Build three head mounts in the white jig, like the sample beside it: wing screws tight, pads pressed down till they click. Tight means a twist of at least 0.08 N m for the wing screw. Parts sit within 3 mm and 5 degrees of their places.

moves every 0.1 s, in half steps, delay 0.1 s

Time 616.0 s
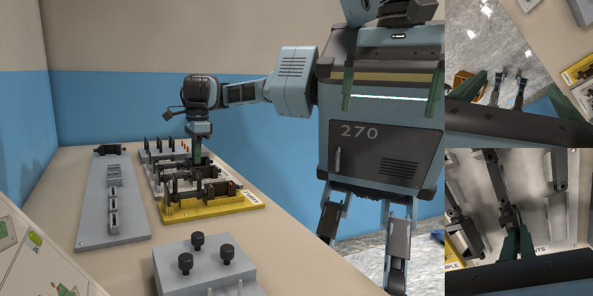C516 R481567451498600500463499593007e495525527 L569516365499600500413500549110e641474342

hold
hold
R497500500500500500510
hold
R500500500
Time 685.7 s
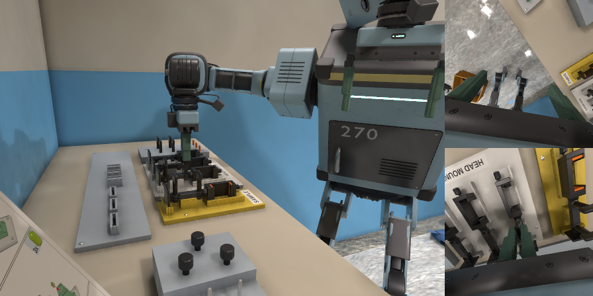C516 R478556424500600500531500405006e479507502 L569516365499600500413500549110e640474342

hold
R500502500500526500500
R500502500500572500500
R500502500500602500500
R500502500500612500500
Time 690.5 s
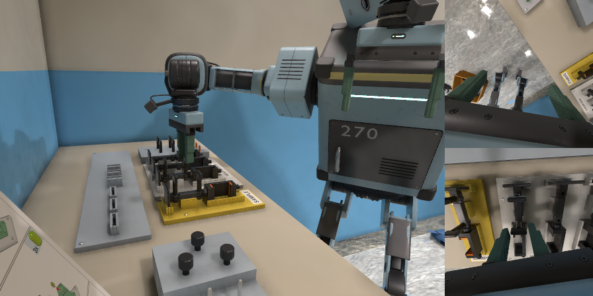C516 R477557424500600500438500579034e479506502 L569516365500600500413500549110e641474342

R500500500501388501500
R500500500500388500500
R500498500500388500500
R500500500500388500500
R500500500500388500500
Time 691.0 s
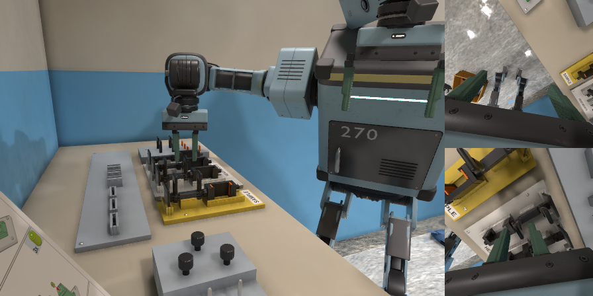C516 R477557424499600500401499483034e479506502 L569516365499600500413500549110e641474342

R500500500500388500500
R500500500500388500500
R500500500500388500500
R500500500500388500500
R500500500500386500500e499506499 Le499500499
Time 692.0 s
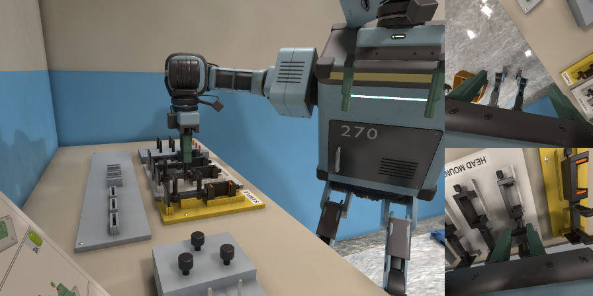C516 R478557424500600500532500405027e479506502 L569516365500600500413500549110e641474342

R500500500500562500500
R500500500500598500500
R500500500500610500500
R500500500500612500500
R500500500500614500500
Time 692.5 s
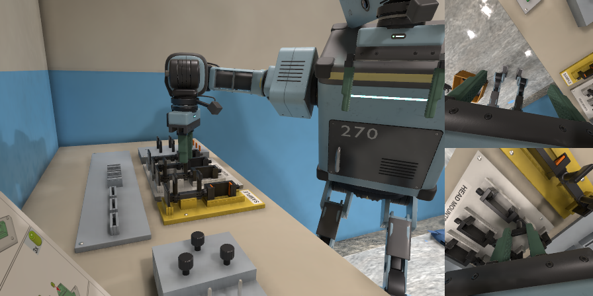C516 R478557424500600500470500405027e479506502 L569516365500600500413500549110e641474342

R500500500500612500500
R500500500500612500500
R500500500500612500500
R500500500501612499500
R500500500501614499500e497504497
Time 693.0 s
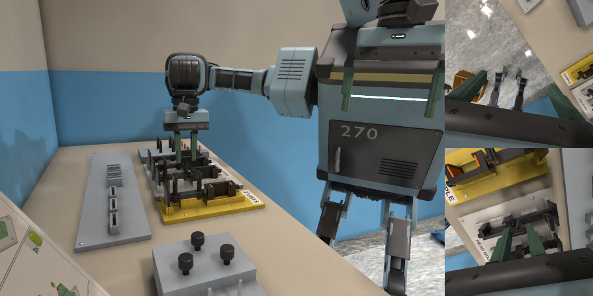C516 R478557424499600500400499491027e479505502 L569516365500600500413500549110e641474342

R499500501500614500500
R499500501500612500500
R500502500500612500500
R500502500500612500500
R500500500500612500500
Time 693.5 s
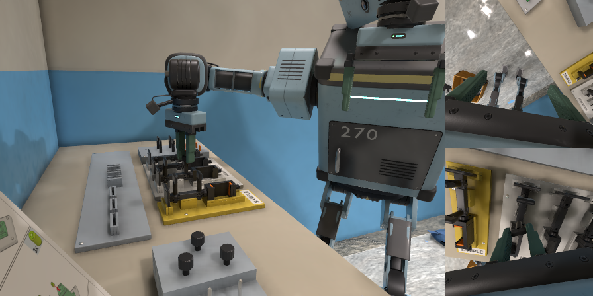C516 R477557424499600500436500577027e479506502 L569516365499600500413500549110e641474342

R501502501501612499500
R501502501500612500500
R500502500500612500500
R500502500501612499500
R500502500500614500500e499506499 Le499500499
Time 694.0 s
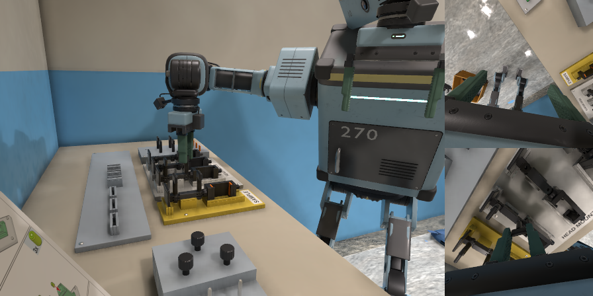C516 R477557424499600500537500593027e479505502 L569516365499600500413500549110e640474342

R500502500500614500500
R499502501499598499500
R500502500499552499500
hold
R500502500
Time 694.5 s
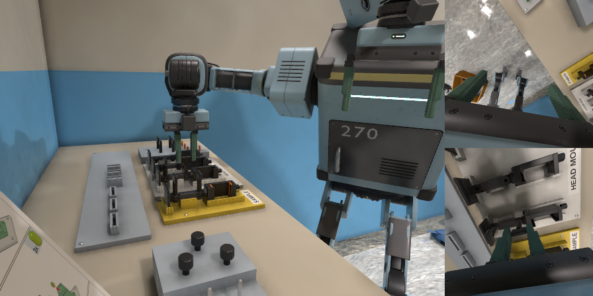C516 R478557424499600500595501532027e479506502 L569516365499600500413500549110e640474342

hold
R500502500500500500510
R500502500500500500507
hold
hold
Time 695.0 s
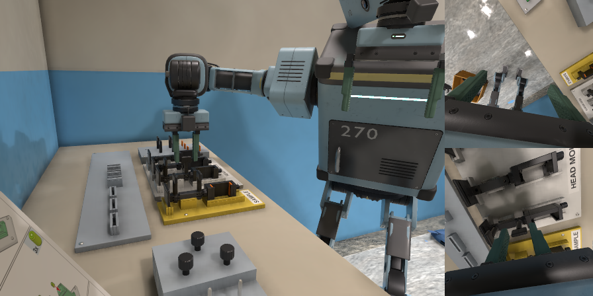C516 R478557424499600500595501531034e479506502 L569516365500600500413500549110e640474342

R500498500500482500500
R500498500500438500500
R500500500500402500500
R499500499500390500500
R500500500500388500500
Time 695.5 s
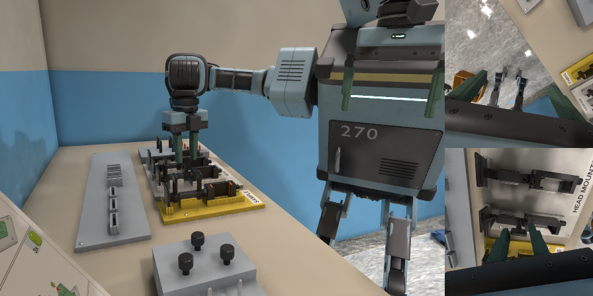C516 R478557424499600500567501575034e479506502 L569516365499600500413500549110e640474342

R500500500501386501500
R500500500501386501500
R500500500500388500500
R500500500501388499500
R500498500500388500500e499504499
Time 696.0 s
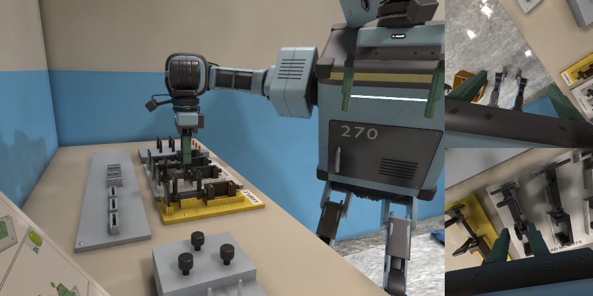C516 R477557424499600500466500594034e479505502 L569516365499600500413500549110e640474342

R500498500500388500500 Le504494501
R500500500500388500500
R500500500500388500500e499504499
R500502500500388500500
R500500500500388500500
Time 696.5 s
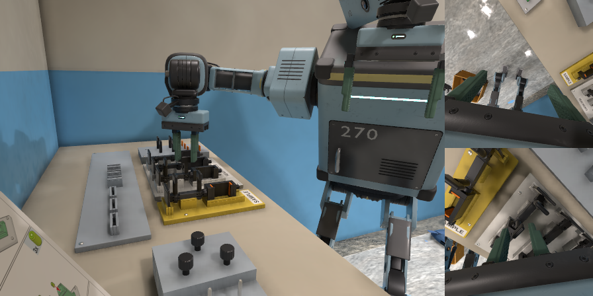C516 R478557424500600500401499515034e479506502 L569516365500600500413500549110e641474342

R500498500500388500500
R500500500500388500500
R500500500500388500500
R500500500500388500500
R500500500500386500500
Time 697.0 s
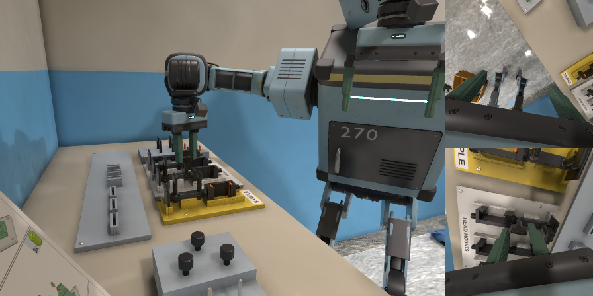C516 R478557424500600500448500415034e479506502 L569516365500600500413500549110e641474342

R500500500500386500489
R500500500500388500500
R500500500500406500471
R500500500499450501500
R500500500499486501500
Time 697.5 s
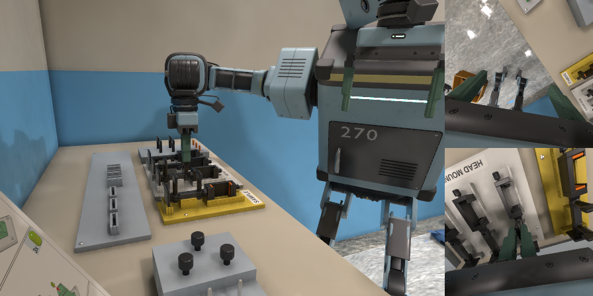C516 R477557424499600500531501405006e479505502 L569516365500600500413500549110e641474342

R500500500500498500500
R500500500500518500500
R500500500500562500500e499506499 Le499500499
R500500500500598500500
R499502501500610500500
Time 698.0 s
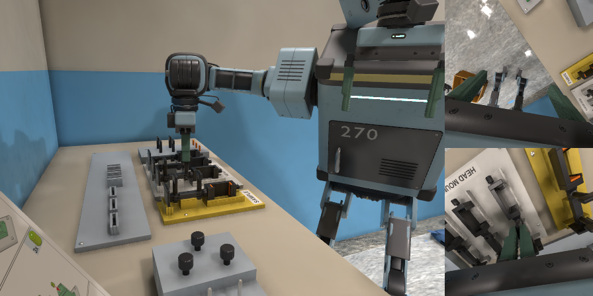C516 R478557424499600500491500400006e479506502 L569516365499600500413500549110e641474342

R500500500500612500500
R500500500500612500500
R500500500500612500500
R500500500500612500500
R500500500500612500500
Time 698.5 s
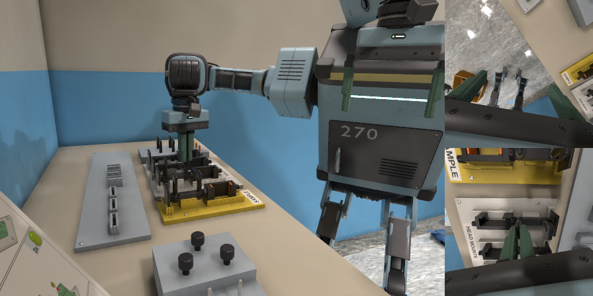C516 R478557424499600500408499460006e479506502 L569516365500600500413500549110e641474342

R500500500500612500500
R500500500500612500500
R500500500500612500500e500506500 Le501500499
R500500500500612500500
R499502501500612500500
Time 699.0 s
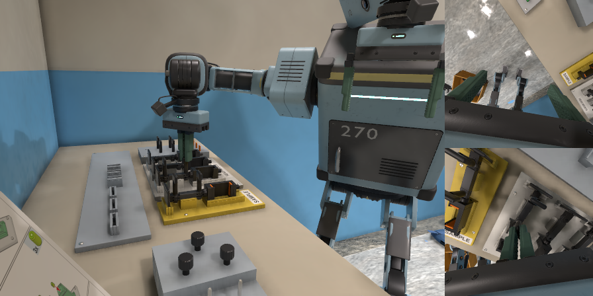C516 R478557424499600500415499552006e479506502 L569516365499600500413500549110e641474342

R500500500500612500500
R500500500500612500500
R500500500500612500500
R500500500500612500500
R500500500500612500500
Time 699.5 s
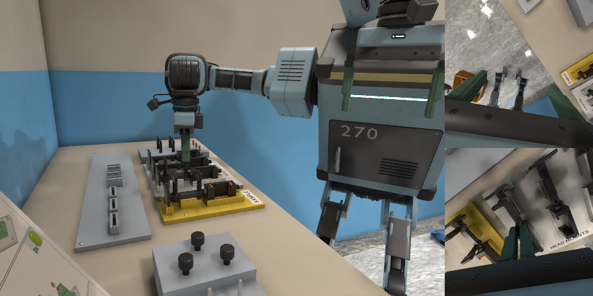C516 R478557424499600501504499600006e479506502 L569516365500600500413500549110e641474342

R500500500500612500500
R500500500500602500500
R500500500500582500500
R500500500500562500500
R499500501500546500500
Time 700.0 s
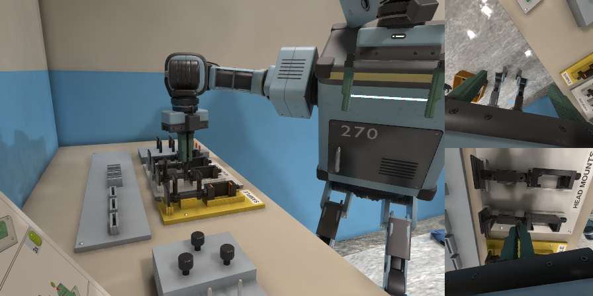C516 R478557424500600500582500558006e479505502 L569516365500600500413500549110e641474342

R500500503501534501500
R500500503501526501500
R500500503501518501500
Re499508499 Le500500500
hold
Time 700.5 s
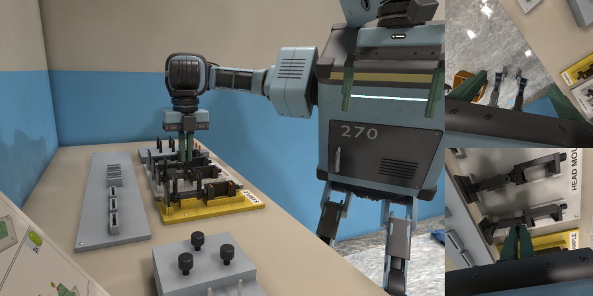C516 R478557424499600500594501535006e479505502 L569516365500600500413500549110e641474342

hold
R499500501
R499500501501500499528
hold
R500500500501500501500
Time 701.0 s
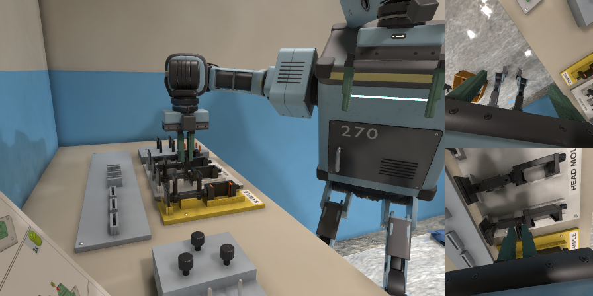C516 R478557424500600500594500535018e479506502 L569516365499600500413500549110e640474342

R500500500
hold
hold
R497496506500496500504
R490484521500484500500
R479476544500468500500
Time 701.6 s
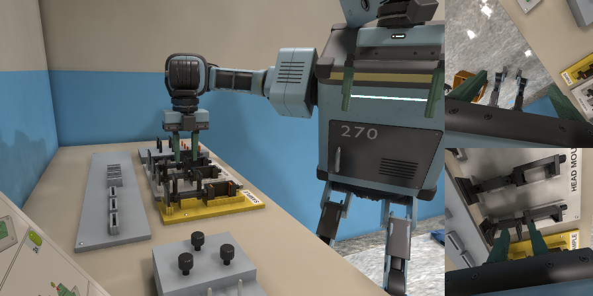C516 R477557425499600500593501536035e479506502 L569516365500600500413500549110e640474342

R466476571500450500500
R456482589500436500500
R454488595500430500500
R452492596501430501500
R452496596501430501500e541534555
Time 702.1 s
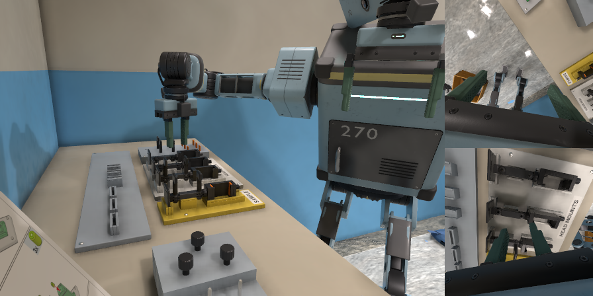C516 R468551444500600500566501575038e487515518 L569516365499600500413500549110e641474342

R452498596501428501500e540526548
R452500596503428500500e538520544
R452504596503430500500e538504544
R452508596501430501500e540482545
R456512589501434501500e534478537
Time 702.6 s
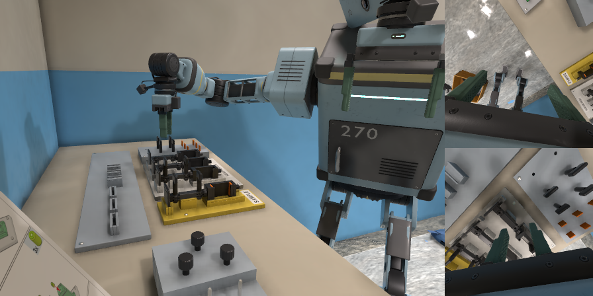C516 R455551471500600500504500600038e498521531 L569516365499600500413500549110e641474342

R465518572501446501500e524486524
R476524550501462501500
R489518523501482501500
R497510503
hold
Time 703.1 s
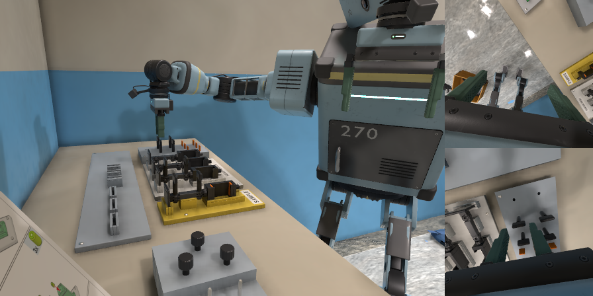C516 R447556487499600500463500593038e504519538 L569516365500600500413500549110e641474342

R500502500500500500500
R500500500
hold
R501502499
R500512500
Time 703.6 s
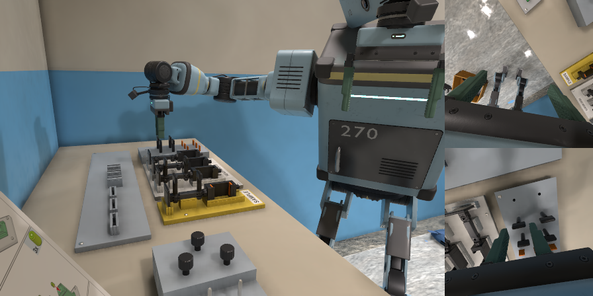C516 R447557487499600500463500593038e504519538 L569516365500600500413500549110e641474342

R500520500
R500526500
R500528500
R500520500
R500512500
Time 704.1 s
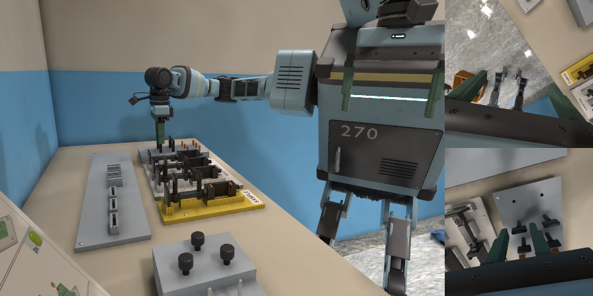C516 R447563487499600500463500593038e505520538 L569516365500600500413500549110e640474342

hold
hold
R500500500499500499462
hold
hold
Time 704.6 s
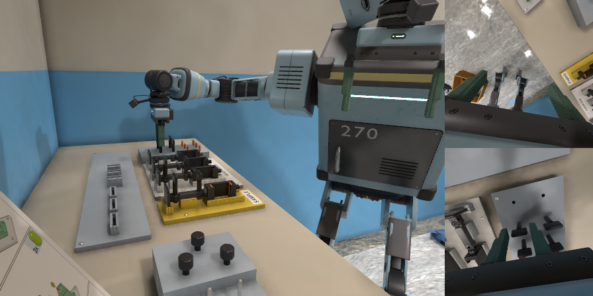C516 R447564487500600500463500593037e505520538 L569516365499600500413500549110e641474342

hold
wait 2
R500492500
R500482500
R500468500
R501460496
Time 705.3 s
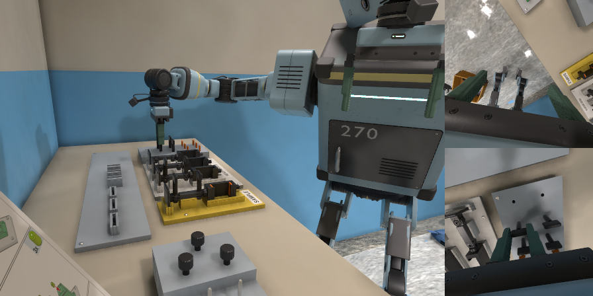C516 R447562487500600499463501593027e505520538 L569516365500600500413500549110e640474342

R504460476
R510462450
R515468422
R520474404501500501500
R521480394
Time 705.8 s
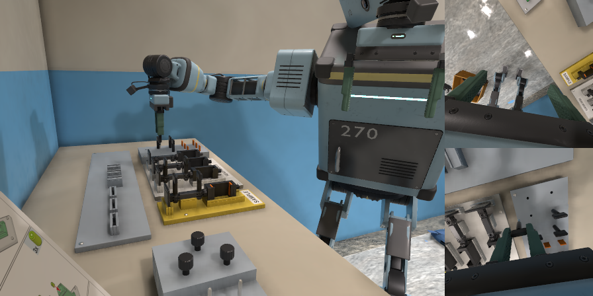C516 R449551477500600499463500593027e499518533 L569516365500600500413500549110e640474342

R522486392
R522492392
R521498397
R518508411
R514518435500502500500
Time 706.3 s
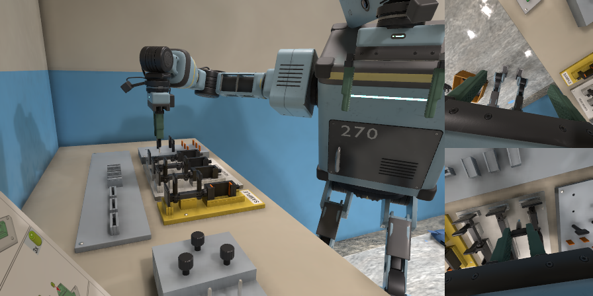C516 R455548448499600501463499593027e486512517 L569516365500600500413500549110e640474342

R507518467
R501512490
hold
hold
hold
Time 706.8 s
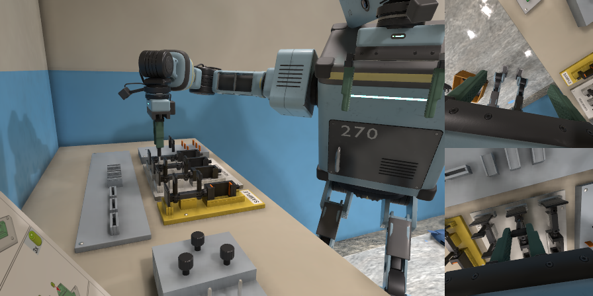C516 R457551439499600501464499593027e483510511 L569516365500600500413500549110e640474342

hold
R500504500499498499500
R501508499
R501510499
R500510500
R501512501
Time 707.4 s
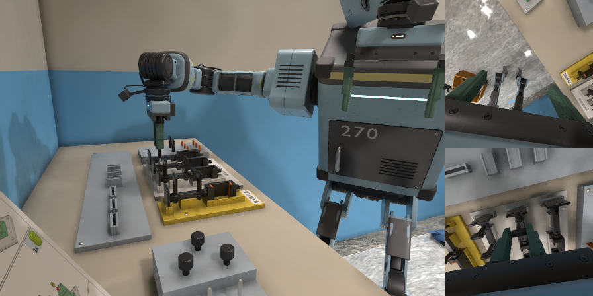C516 R457553439499600500463500593027e483510511 L569516365500600500413500549110e641474342

R501512501
R500510500
R500510500
R500512500
R500510500
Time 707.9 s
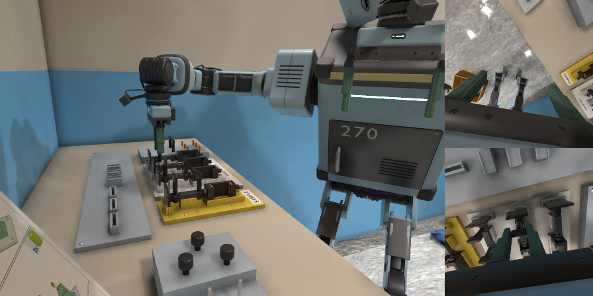C516 R457556439499600500463500593027e483510512 L569516365500600500413500549110e641474342

R500506500
hold
hold
R500500500500544500500
R500500500500588500500
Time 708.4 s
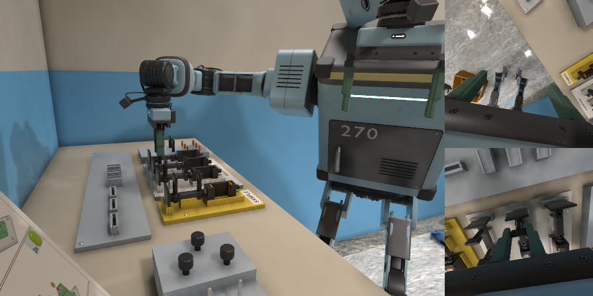C516 R457557439499600500463500593027e483511512 L569516365499600500413500549110e641474342

R500500500500600500500
R500500500499600499500
R500500500499602499500
R501500501500602500500
R501500501500602500500
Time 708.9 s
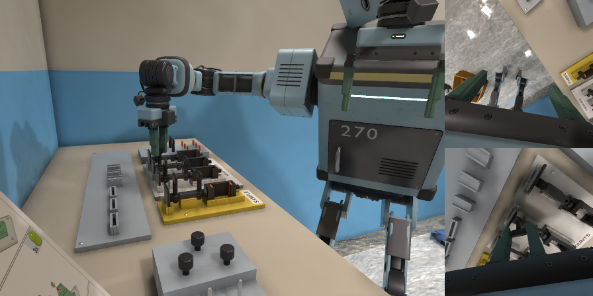C516 R457557439499600500550501587027e483511512 L569516365500600500413500549110e640474342

R500500500499602499500
R500500500499604499500
R500500500500596500510
R500500500500560500507
hold
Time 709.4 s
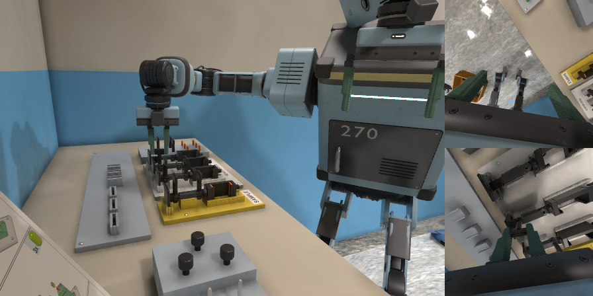C516 R457557439499600500600501509032e483511512 L569516365500600500413500549110e640474342

hold
R500500500500492500500
R500500500500452500500
R500500500500410500500
R500500500500392500500e500492500 Le501500501
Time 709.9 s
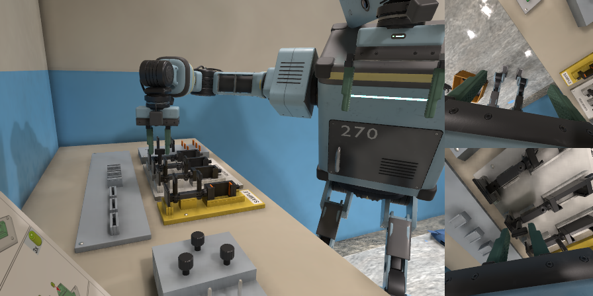C516 R457557439499600500597501525034e483511512 L569516365500600500413500549110e641474342

R500498500501388501500
R500500500501378501500
R500498500500384500500
R500498500500388500500
R500500500501388501500
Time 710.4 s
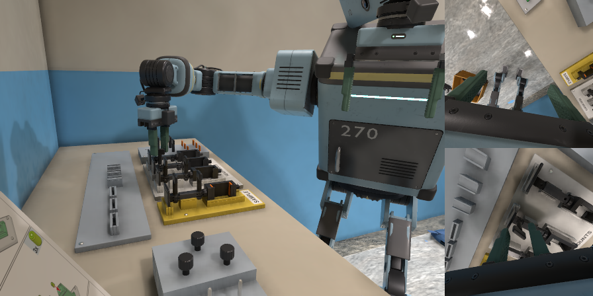C516 R457557439499600499536501593034e483510512 L569516365500600500413500549110e641474342

R500500500501388501500
R500500500500388500500
R500498500500386500500
R500498500501386501500
R500500500501388501500
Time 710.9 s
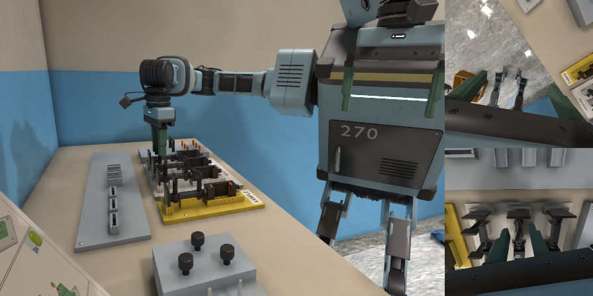C516 R457557439499600499427500568034e483511512 L569516365500600500413500549110e641474342

R500500500500388500500
R500500500501388499500
R500498500501388501500
R500498500501388501500
R500500500500388500500
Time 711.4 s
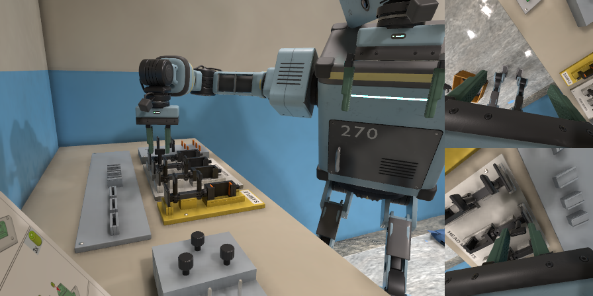C516 R457556439499600500405499469034e483511512 L569516365500600500413500549110e641474342

R500498500500388500500
R500500500501388501489
R500500500501388501500
R500498500500396500467e499496501
R500498500500434500500
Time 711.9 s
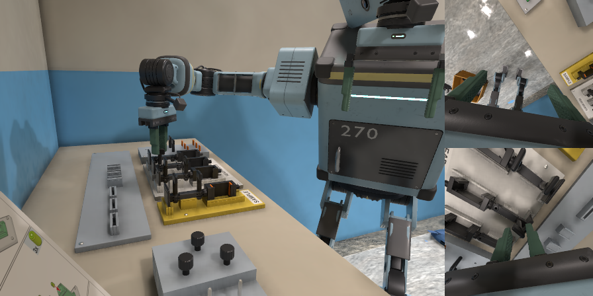C516 R457556439499600500471500404023e483511512 L569516365500600500413500549110e641474342

hold
hold
R500502500500508500500
R500502500500548500500
R500502500499590499500
